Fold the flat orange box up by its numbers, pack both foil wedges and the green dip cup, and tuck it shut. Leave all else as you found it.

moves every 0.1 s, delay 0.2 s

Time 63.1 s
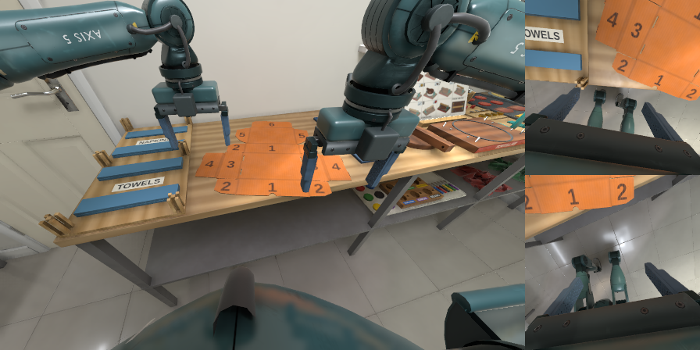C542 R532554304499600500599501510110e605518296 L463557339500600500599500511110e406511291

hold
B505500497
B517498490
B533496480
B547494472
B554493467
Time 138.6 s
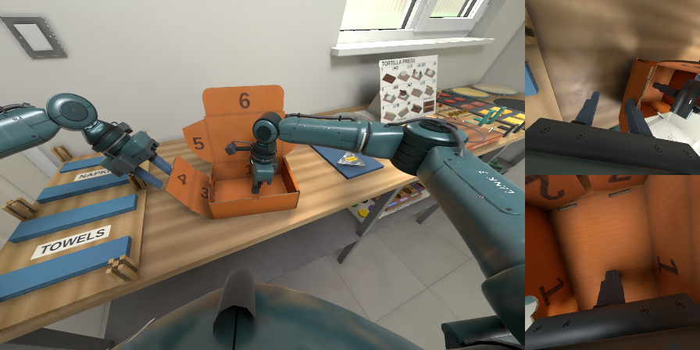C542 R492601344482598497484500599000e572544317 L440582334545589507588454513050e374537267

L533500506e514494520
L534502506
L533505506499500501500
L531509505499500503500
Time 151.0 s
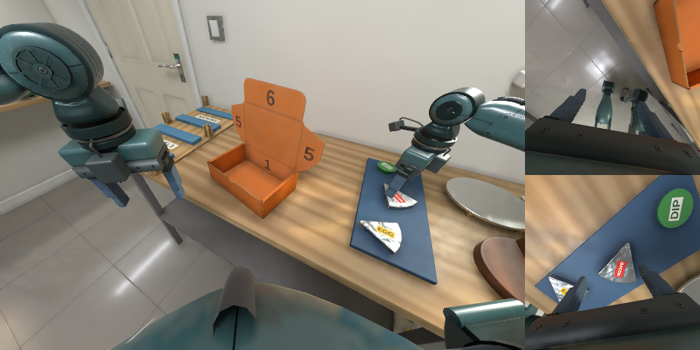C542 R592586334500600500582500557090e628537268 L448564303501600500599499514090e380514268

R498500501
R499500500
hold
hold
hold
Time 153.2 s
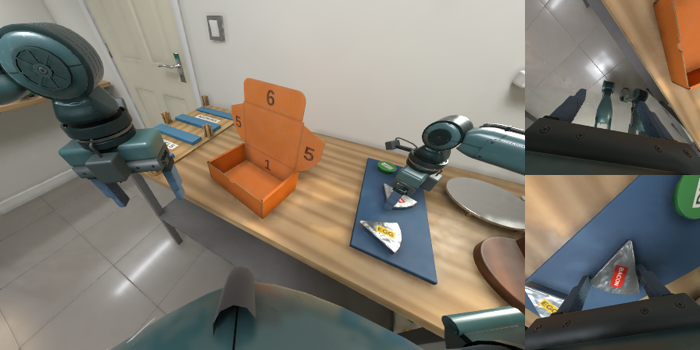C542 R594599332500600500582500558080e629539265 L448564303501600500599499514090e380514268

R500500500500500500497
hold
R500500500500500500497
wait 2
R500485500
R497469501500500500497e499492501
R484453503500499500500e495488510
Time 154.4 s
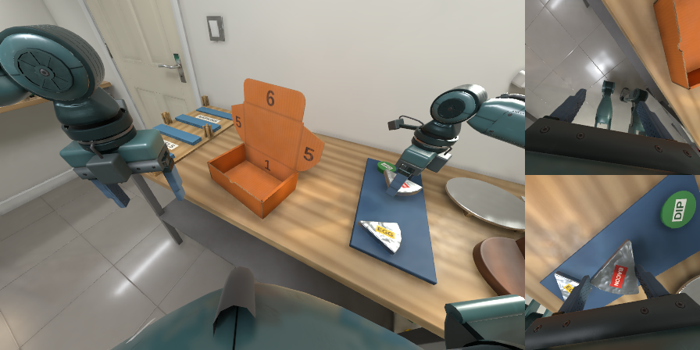C542 R585579333500600500580500560077e626533272 L447564303501600500599499514090e380514268

R431494476500493501500
R426495471500493501500
R425496471500492501500
R428498476500492500500e459485543
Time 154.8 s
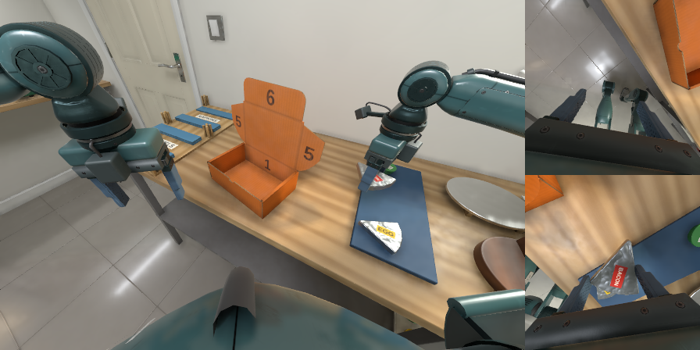C542 R558574325500600500573499568077e618529285 L448564303501600500599499514090e380514268

R432499484500493500500e453485542
R441499500500493501500e453489536
R450500516499492501500e454495530
R456503532499490501500e456500525
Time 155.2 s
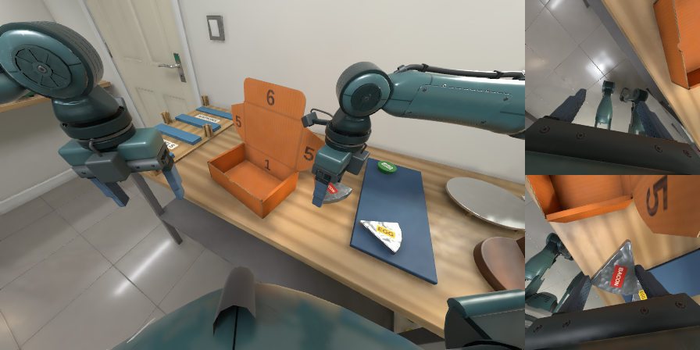C542 R528573316501600501565499576077e599523303 L448564303501600500599499514090e380514268

R458505544500489501500e455502522
R460507556500489501500
R464508560501489501500
R479506541501493500500
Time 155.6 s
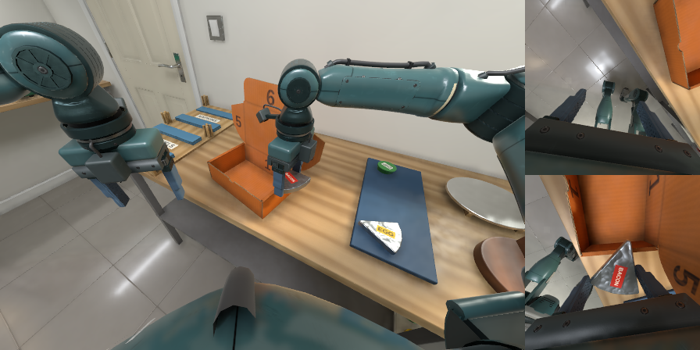C542 R509574331501600499554500584077e579523313 L448564303501600500599499514090e380514268

R493502516
hold
hold
hold
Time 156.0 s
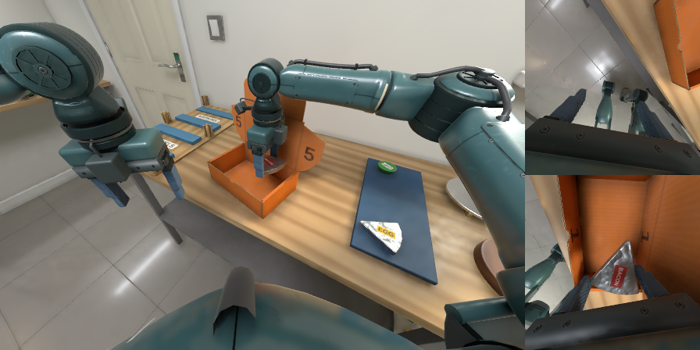C542 R502576344501600500547500588077e570525315 L448564303501600500599499514090e380514268

hold
R501500501
hold
R501500501
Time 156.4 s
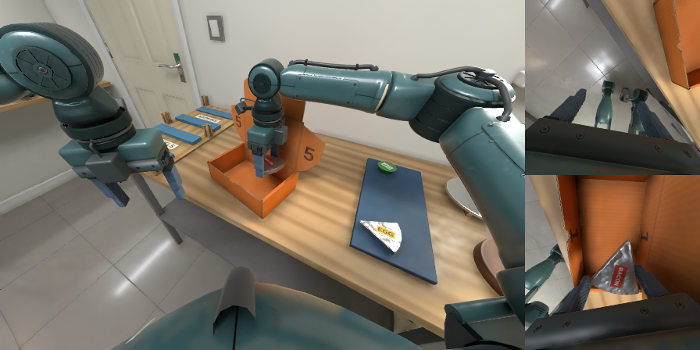C542 R502576344500600500547500588077e571525315 L448564303501600500599499514090e380514268

hold
hold
hold
R500513497
R501526494500501500500
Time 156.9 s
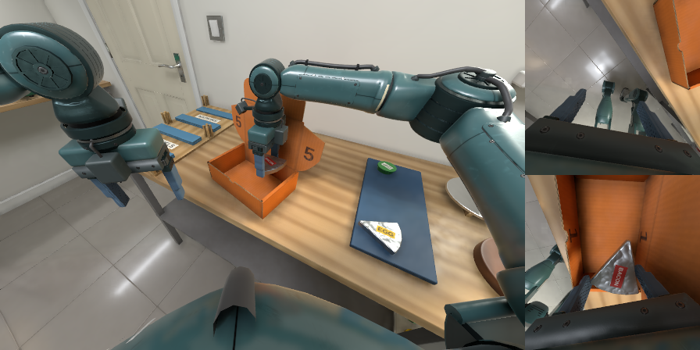C542 R502576344500600500547500588077e571525315 L448564303501600500599499514090e380514268

R501538495e505516501
R501541498e501518502
R500538499e502517501
R500530500e500514501
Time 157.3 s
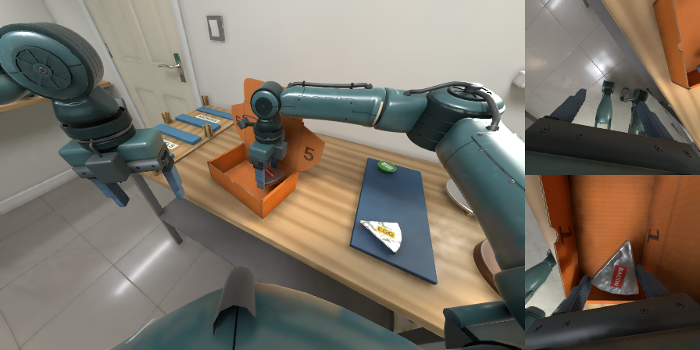C542 R502591343501600500548500588077e572532316 L448564303501600500599499514090e380514268

R500521500e501509500
R500514500500500501510
R500506500
R500501500500500500500
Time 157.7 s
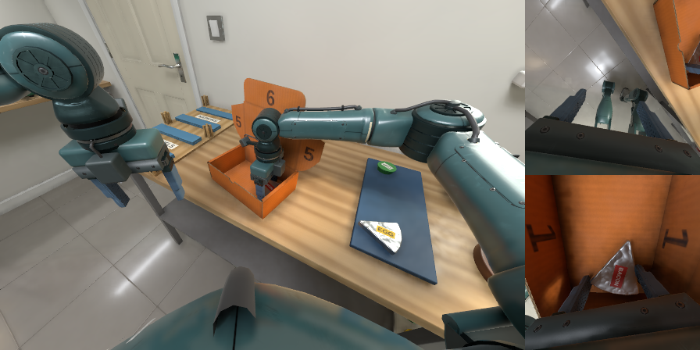C542 R502601343500600500548500588083e572536316 L447564303501600500599499514090e380514268

R500500500
hold
hold
R500484500
R500467500500500500505
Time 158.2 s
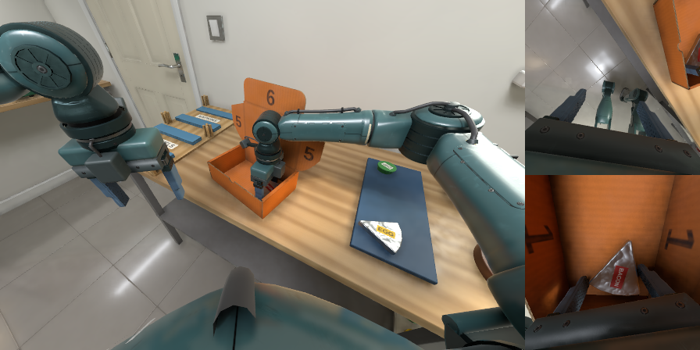C542 R502601343500600500548500588087e572537316 L448564303501600500599499514090e380514268

R499449500
R500442496500499500500e502471496
R508454483500496500500e513475493
R520473467500492500500e527485490
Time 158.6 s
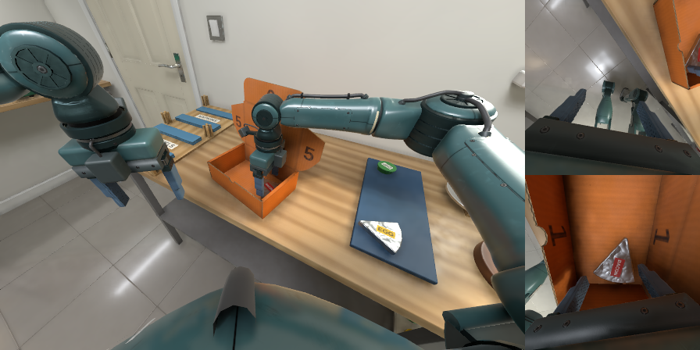C542 R502585343500600500548500588087e573528315 L448564303501600500599499514090e380514268

R536487451499490500500e543494484
R548491442499489500500e555497476
R554497449499489500500
R556501464499489500500
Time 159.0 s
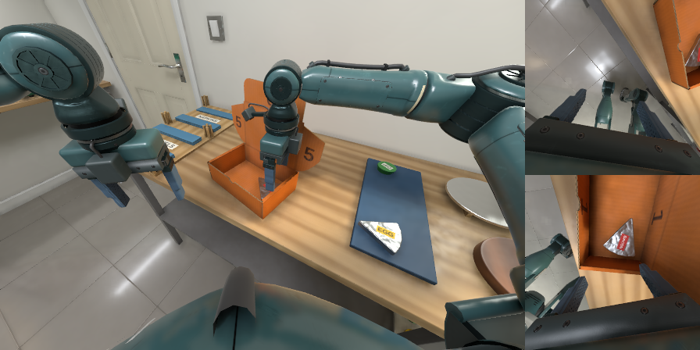C542 R513574327500600500537500593092e590524308 L448564303501600500599499514090e380515268

R563506483499489499500
R570509495499489499500
R570513495499490500500
R565516489499491500500
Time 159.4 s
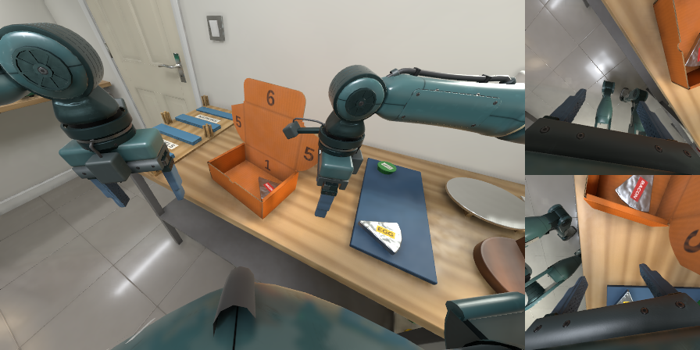C542 R538575315500600501521499598092e613529291 L448564303501600500599499514090e380515268

R559522480499493499500
R552526474499496499500
R532519481
R511507493
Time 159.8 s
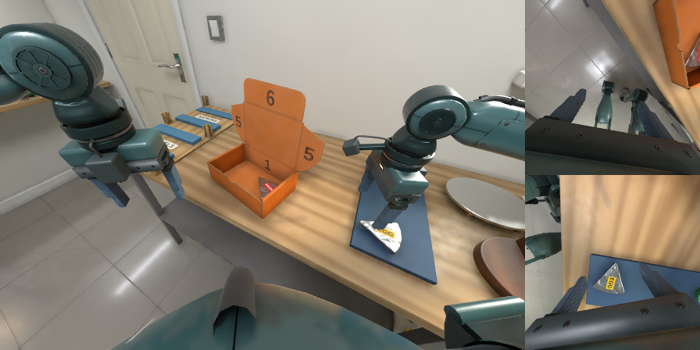C542 R565583309500600500510500600092e629537264 L448564303501600500599499514090e380515268

hold
hold
R506514496
R511527492500501500500
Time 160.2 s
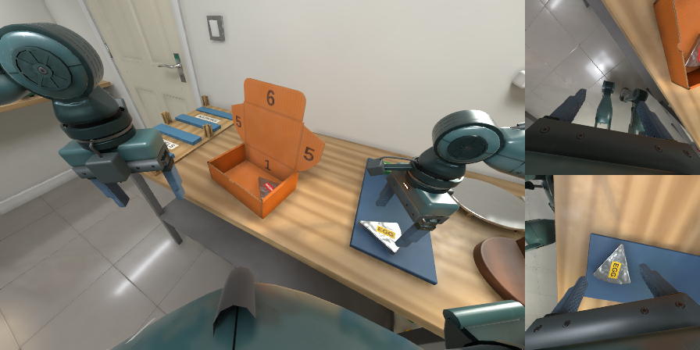C542 R571586306500600500509500600092e631538261 L448564303501600500599499514090e380514268

R509531493
R503526497
R500515500
hold
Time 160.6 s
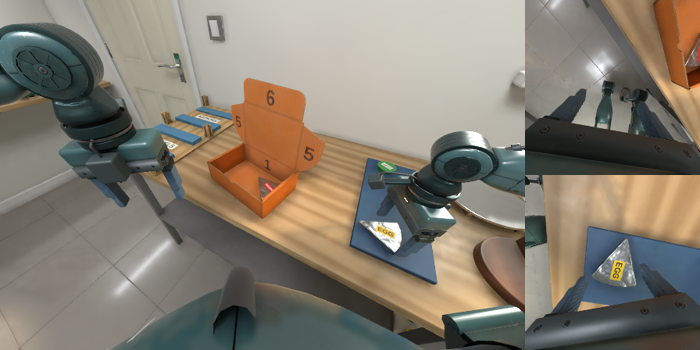C542 R574596304500600500510500599092e632540256 L447564303501600500599499514090e380514268

R500500500
R500500500500500500497
hold
R500500500500500500497
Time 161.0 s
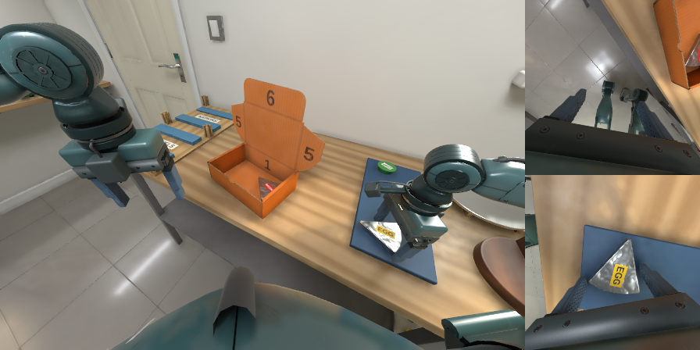C542 R574599303500600500510500599092e632540256 L448564303501600500599499514090e380514268

hold
R500500500500500500497
hold
R500500500500500500497
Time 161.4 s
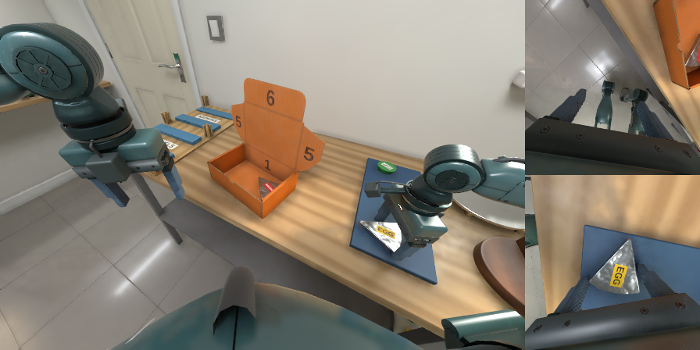C542 R574599304500600500510500599083e632540256 L448564303501600500599499514090e380514268

hold
R500500500500500500497
hold
R500500500500500500497
hold
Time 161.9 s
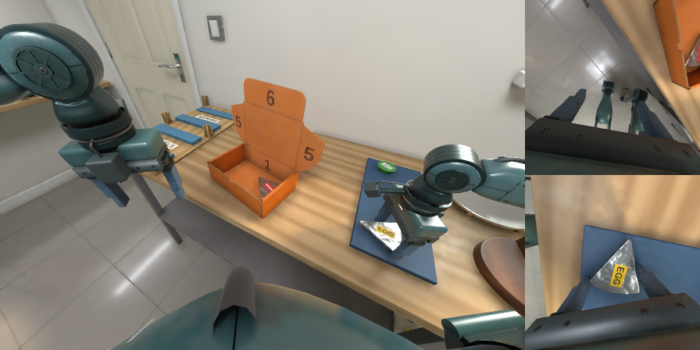C542 R574599304500600500510500599079e632540256 L448564303501600500599499514090e380514268

R500500500500500500497
hold
R500500500500500500497
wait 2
R500484500
R497466502500502500500
R484452512500505500500
R469448521500509500500e485483548
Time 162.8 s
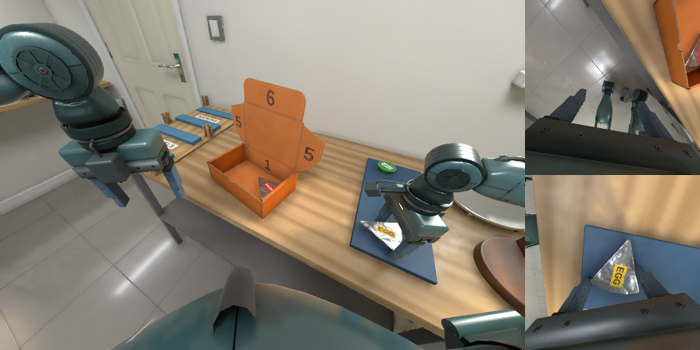C542 R574594303500600500511500599078e631539256 L447564303501600500599499514090e380514268

R456461525500513500500e477478559
R447479523500515499500
R437491521500516499500
R430494521501517500500
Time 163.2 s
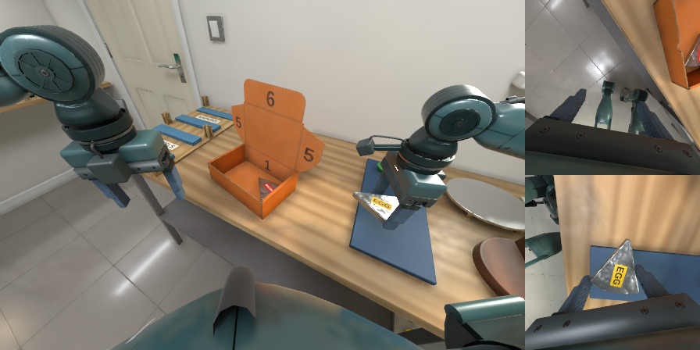C542 R559576312500600500525500597078e622532279 L448565303501600500599499514090e380515268

R428496523501517501500e442485556
R429497527501517501500e440485547
R436499534501519501500
R444501541501521500500
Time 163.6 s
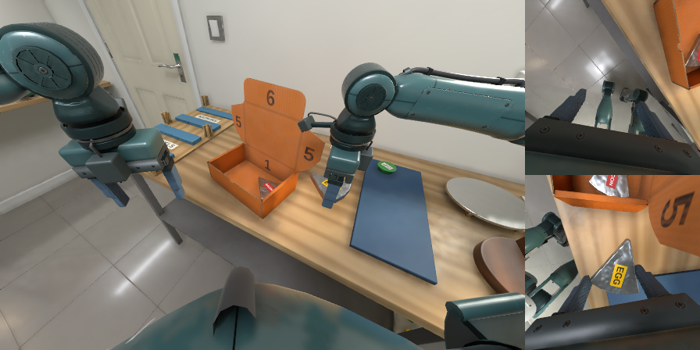C542 R530573321501600500548500588078e598525304 L448564303501600500599499514090e380514268

R448502546501523500500
R450503549501524501500
R451504550501524501500e440500513
R453505549502524500500
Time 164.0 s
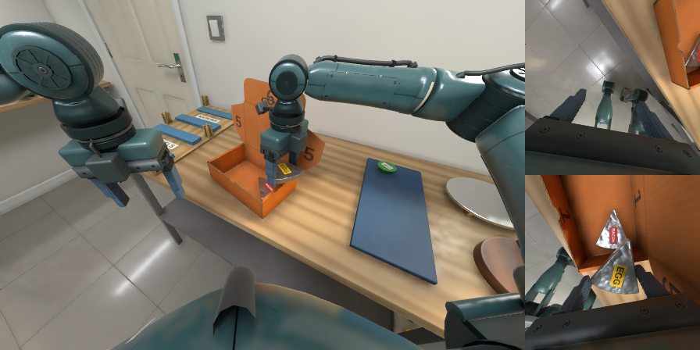C542 R506573338501600499573500569078e573524314 L448564303501600500599499514090e380514268

R460504542502520500500
R469504535502516500500
R474504532502514501500
R477504527501512501500
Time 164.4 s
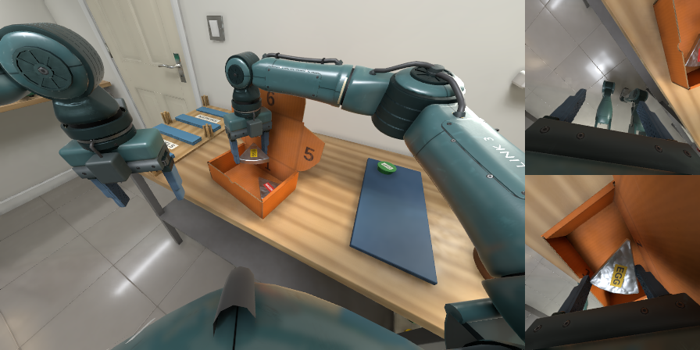C542 R487575356501600499591500543078e547525316 L448564303501600500599499514090e380514268

R487502516501507500500
hold
hold
hold
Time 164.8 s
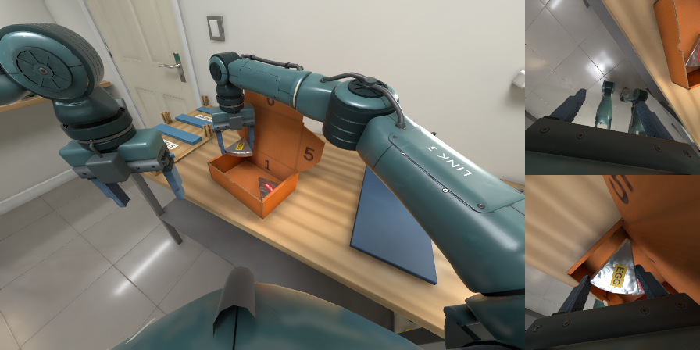C542 R479576364500600499596500529078e534528314 L448564303501600500599499514090e380514268

hold
R501514501
R501528501500501500500
R501539501
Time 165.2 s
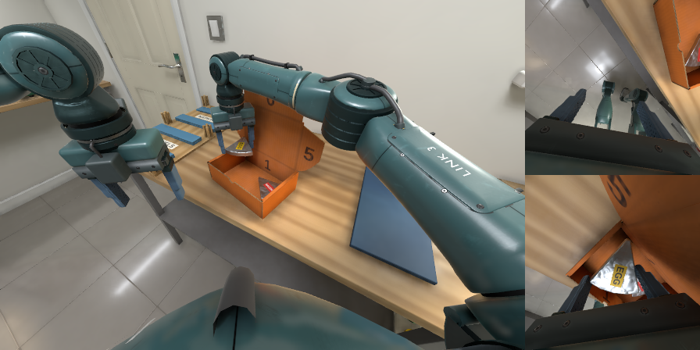C542 R479577365500600500596500530078e534529314 L448564303501600500599499514090e380514268

R501541500e504517502
R500537499
R500529500
R500521500
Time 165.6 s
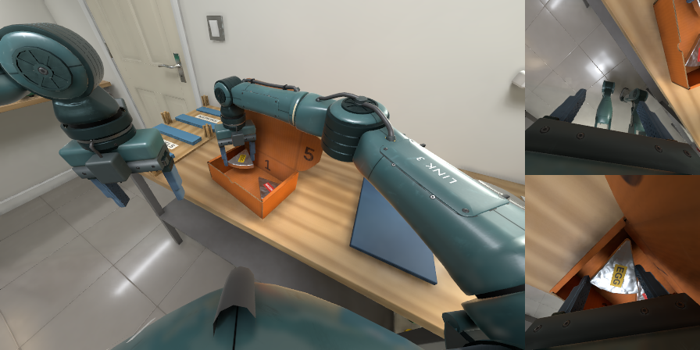C542 R479593365500600500596500528078e535536315 L448564303501600500599499514090e380514268

R500514500500500500510
R500506500
hold
R500500500
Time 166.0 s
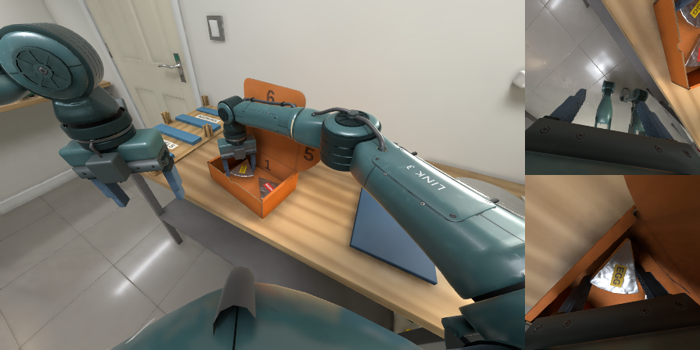C542 R479601365500600500596500528085e535540315 L448564303501600500599499514090e380514268

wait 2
R500485500
R500467500500500500485
R499448499
R499442497
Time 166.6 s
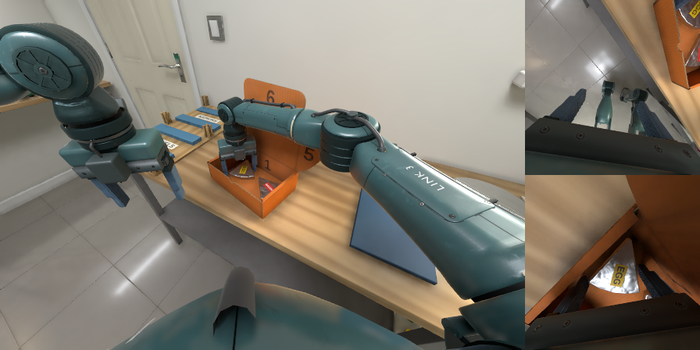C542 R479597365500600500596500528087e535537315 L448564303501600500599499514090e380514268

R505457489500503500500e514473500
R514479480500506500500
R527492471500507500500
R534495463499507501500
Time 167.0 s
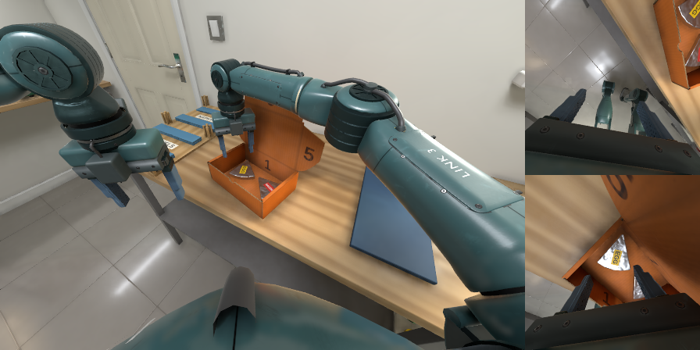C542 R481577362500600500597500526073e542526316 L448564303501600500599499514090e380515268

R540497457499507500500
R547497450499506500500e565491492
R552497445499506500500e568491485
R559497438499507500500e570495478
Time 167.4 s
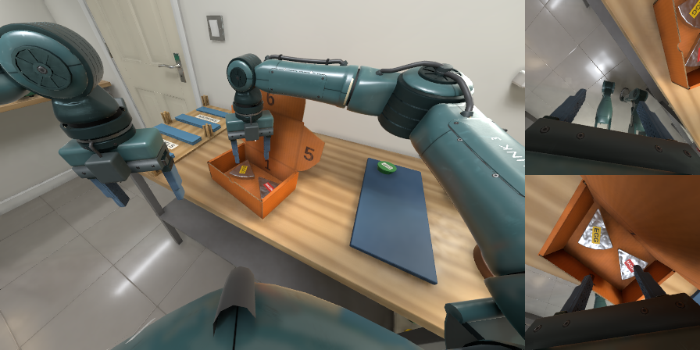C542 R495575346500600501599500516073e568523315 L448564303501600500599499514090e380514268

R563498434499508500500e571499470
R559498437499509500500e566500465
R552499444499509500500e555503464
R537499461499508500500e538503471
